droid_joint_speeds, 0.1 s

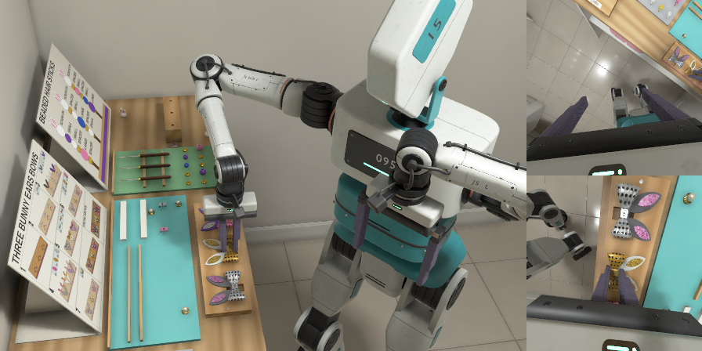R joints 92 80 -113 134 -106 75 8, 295 -315 36, 0 0 -100, 75 -66 0, 19. L joints 134 37 -98 108 129 -97 71, 347 136 358, 0 0 -100, 0 -100 0, 128. Torso joints 363. Base. Camera 1140 437 1235, -60 -47 -65, -64 77 4

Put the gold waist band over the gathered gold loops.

[-0.03, -0.01, -0.02, -0.02, -0.03, -0.03, 0.01, 1.00, 0.00, 0.00, 0.00, 0.00, 0.00, 0.00, 0.00, 0.00, 0.000, 0.000, 0.000, 0.00]
